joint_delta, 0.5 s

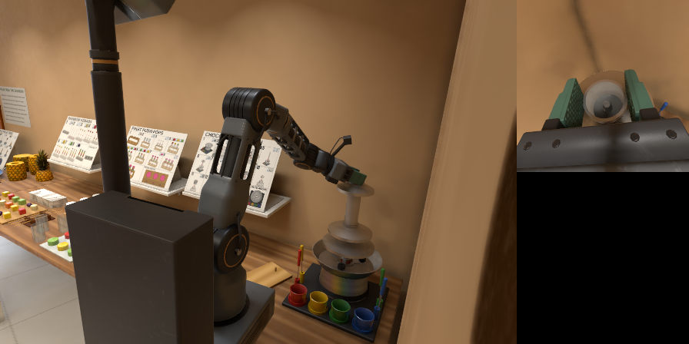R joints 10 13 112 -95 46 -61, 545 -224 435, 47 -81 -35, -87 -50 0, 50. Torso joints 580. Base. Camera -481 -359 727, 86 42 -28, 44 -90 4

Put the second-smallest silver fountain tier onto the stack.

R500524518460505558490 B500500500
